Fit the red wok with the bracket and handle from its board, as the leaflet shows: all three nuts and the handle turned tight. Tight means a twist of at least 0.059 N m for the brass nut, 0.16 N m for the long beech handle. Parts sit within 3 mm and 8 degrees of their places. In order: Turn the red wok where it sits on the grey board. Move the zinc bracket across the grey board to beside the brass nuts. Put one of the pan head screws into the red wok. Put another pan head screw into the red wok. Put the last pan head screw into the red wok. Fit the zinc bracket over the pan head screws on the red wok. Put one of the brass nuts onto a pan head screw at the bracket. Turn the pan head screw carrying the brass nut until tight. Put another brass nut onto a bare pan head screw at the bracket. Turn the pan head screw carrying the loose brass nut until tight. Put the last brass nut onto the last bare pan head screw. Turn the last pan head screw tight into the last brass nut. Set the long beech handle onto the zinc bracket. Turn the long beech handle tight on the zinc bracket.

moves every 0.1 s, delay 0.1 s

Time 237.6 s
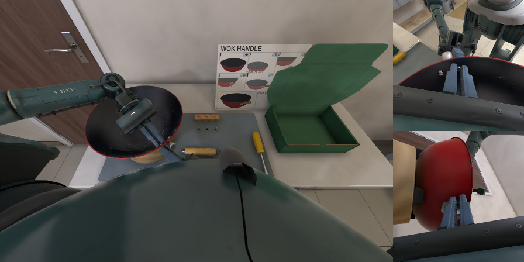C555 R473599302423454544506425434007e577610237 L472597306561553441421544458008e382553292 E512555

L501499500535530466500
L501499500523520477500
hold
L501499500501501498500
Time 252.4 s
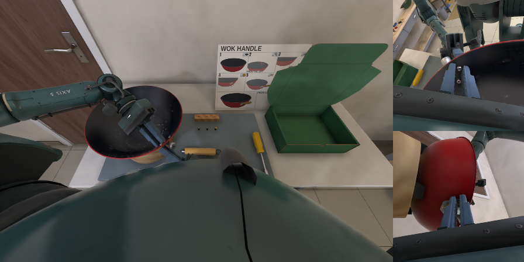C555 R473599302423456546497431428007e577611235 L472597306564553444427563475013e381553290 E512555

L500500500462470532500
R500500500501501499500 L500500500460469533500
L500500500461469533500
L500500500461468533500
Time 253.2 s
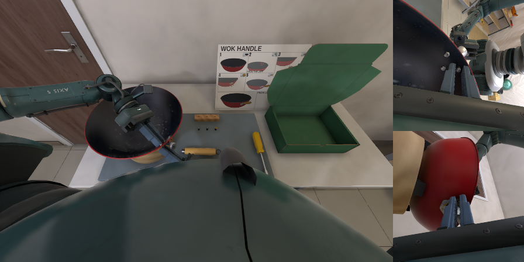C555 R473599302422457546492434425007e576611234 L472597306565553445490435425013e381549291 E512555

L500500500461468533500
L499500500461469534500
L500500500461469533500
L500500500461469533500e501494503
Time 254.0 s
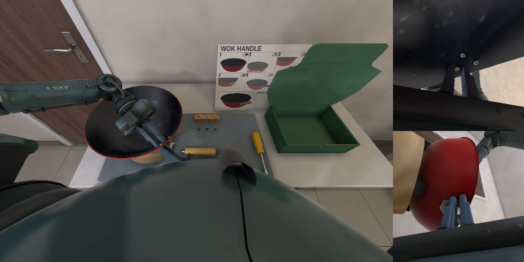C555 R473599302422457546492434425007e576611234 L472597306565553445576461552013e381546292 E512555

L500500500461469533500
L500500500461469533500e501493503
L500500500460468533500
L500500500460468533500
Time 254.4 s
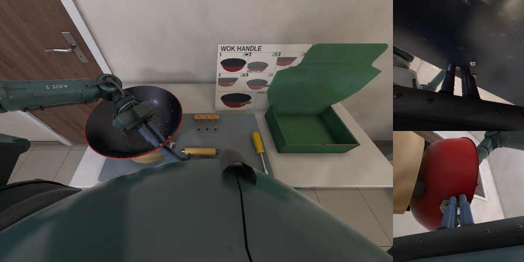C555 R473599302422457546492434425007e576611234 L472597306565553445543534584013e381543293 E512555

L499500500461469533500
L499500500464471531500
L500500500477482519500
L500500500491493508500
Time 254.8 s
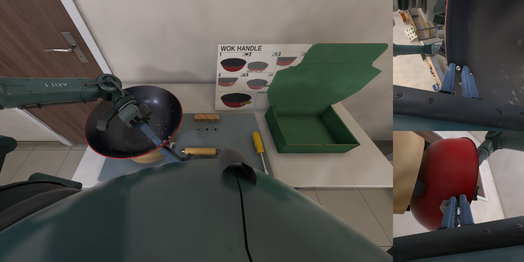C555 R473599302422457546492434425007e576611234 L472597306565553445480581555013e381541293 E512555

L500500500
hold
hold
L500501499500501499500
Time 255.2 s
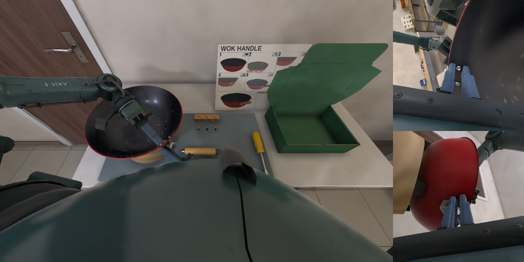C555 R473599302422457546492434425007e576611234 L472596306565553445471584546013e382541294 E512555

L501501499500502499500
L501501499500502500500
L501501499500502500500
L501501499500502500500
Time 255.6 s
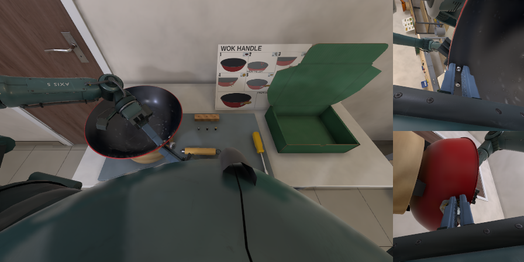C555 R473599302422457546492434425007e576611234 L473597306564553444472584547013e382541294 E512555

hold
L500500500500500500500
hold
hold
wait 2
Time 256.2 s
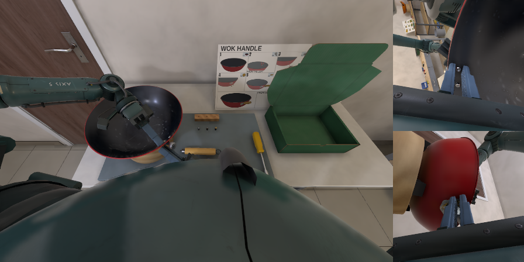C555 R473599302422457546492434425007e576611234 L473597306563553443473584547013e383541295 E512555

hold
L500499500500503500500
L500499501501504500500
L501499501501503500500
L500500500500501500487
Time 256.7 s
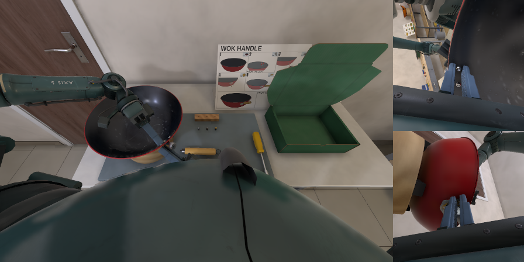C555 R473599302422457546492434425007e576611234 L473597306561553441475583549013e383541296 E512555

L500500500
hold
hold
L500499500502502498500
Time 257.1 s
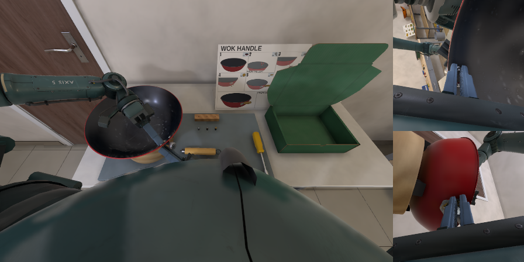C555 R473599302422457546492434425007e576611234 L473597306561553441475583549007e384541296 E512555

L500499500515513485500
L500500500529525472500
L500500500535530466500
L500500500536532464500
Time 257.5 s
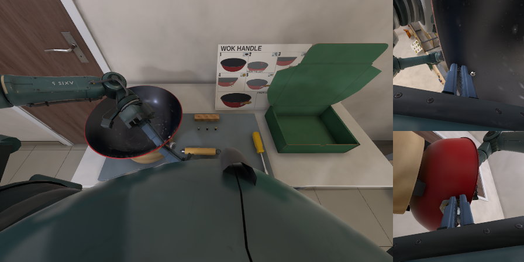C555 R473599303422457546492434425007e576611234 L473597306561553441511568573007e383543296 E512555

L500500500536532464500
L500500501536531464500
L500500501537531464500
L501500501537531465500e500504499
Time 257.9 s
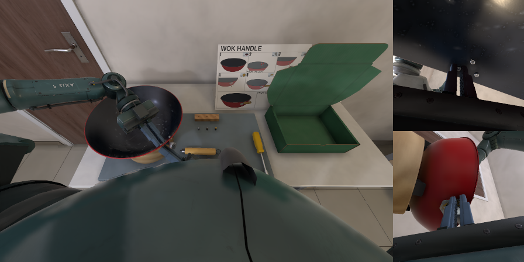C555 R473599303423457547492434425007e576611234 L473597306561553440568505573007e383546295 E512555

L501501501537531464500
L501501501537531464500
L501500501537531464500
L501500501537531464500
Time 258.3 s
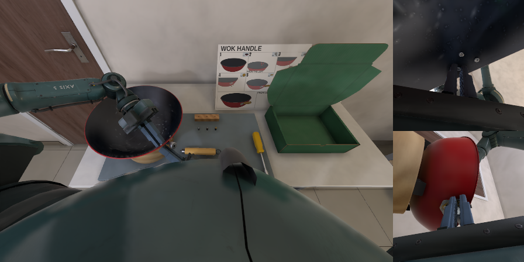C555 R473599303423457547492434425007e576611234 L473597305560553440575437520007e383548294 E512555

L501500502536530464500e500503499
L502500501537531464500
L502499501537531463500
L502499501537531463500
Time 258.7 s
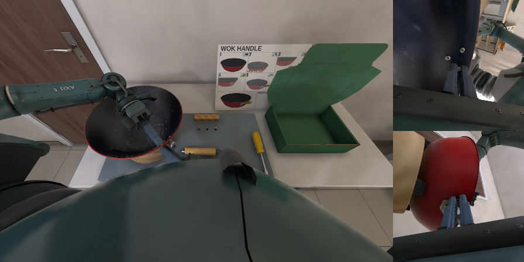C555 R473599303423457547492434426007e576611234 L472597306560554441528417452007e383550293 E512555

L502499501536531463500
L502498501537532463500
L502498501536531464500e501504500
L502498500537532463500
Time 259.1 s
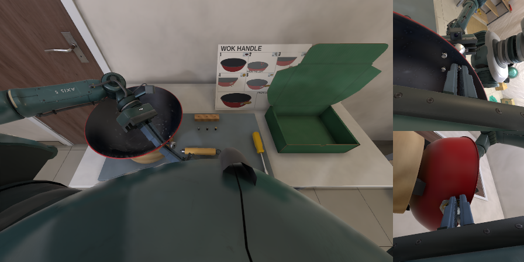C555 R473599303423457547492434425007e576611234 L472597306560554441460456420007e383553292 E512555

L502498500537532463500
L502498500536531463500
L502498500536531464500
L502498500537532463500e501505499
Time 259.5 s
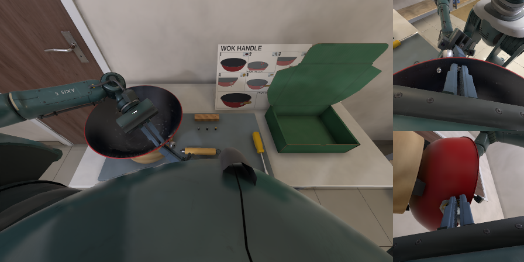C555 R473598303423457546492434425007e576611234 L472597306560553441421529445007e383555291 E512555

L502498500536532464500
L501499500533529467500
L501499500521518478500
L501499500508507491500
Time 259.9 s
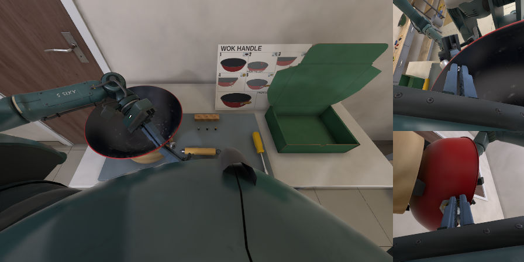C555 R473599302423457546492434425007e576611234 L473597306560553441437578506007e383557291 E512555

hold
hold
R500500500497498502500
R500500500494495505500
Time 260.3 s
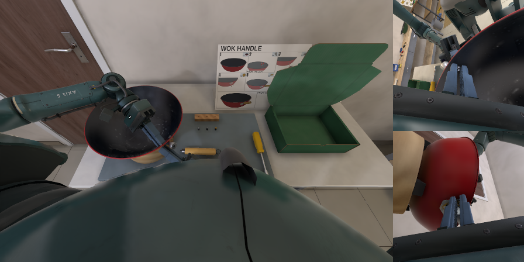C555 R473599302423457546493434426007e576611234 L473597306560553441440579510007e383558291 E512555

R499500499491493507500
R499499499489491508500
R499499499488491509500
R500499499488490509500
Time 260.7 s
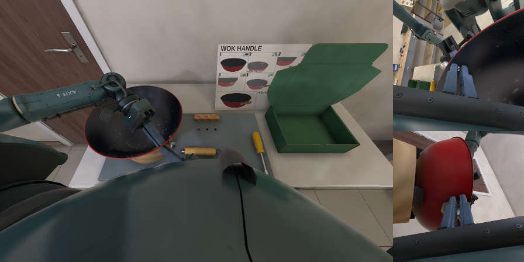C555 R473598302423454544508424435007e577610237 L473597306560553441440579510007e383558291 E512555

R500499499488490509500
R500499499488490509500
R499499499488491509500
R499499499488491509500
